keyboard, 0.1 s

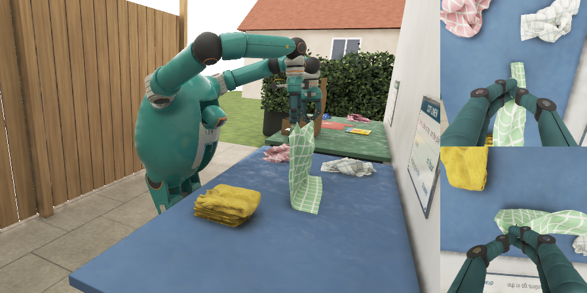R 265 166 1025, 9 100 -4, 29 1 96, 0, tips 0 -3 144, 12 0 145, -12 3 147. L 407 213 1295, 10 99 -3, 88 -10 -46, 0, tips 0 0 144, 12 -2 146, -12 -4 147. Base. Camera 1290, 1 26 97, 100 -4 0

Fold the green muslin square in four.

R> a11 f11 w5 j1 L> a10 f11 w5 j1
